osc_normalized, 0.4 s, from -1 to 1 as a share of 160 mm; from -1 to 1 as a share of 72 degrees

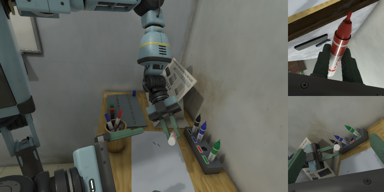R 420 332 244, 7 99 -10, 75 -12 -65, 110. L 341 518 158, 85 -20 -50, 49 65 58, 20. Base. Camera 563 194 503, -68 55 -49, 58 81 11

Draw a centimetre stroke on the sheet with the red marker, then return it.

[0.000, 0.000, 0.000, 0.000, 0.000, 0.000, -1.00, -0.018, -0.065, -0.511, -0.107, 0.017, 0.016, 1.00, 0.000, 0.000, 0.000]
